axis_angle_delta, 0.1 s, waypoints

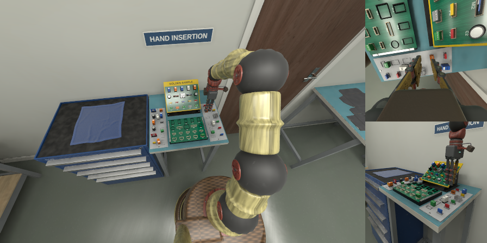R 635 -33 90, -1 1 -100, 100 -6 -1, 28. Camera 49 186 819, 55 -4 -84, -8 -100 0

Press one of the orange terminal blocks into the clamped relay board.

position: 2.1 -0.7 -2.3; rotation: -0.01 -0.06 1.00 6.5
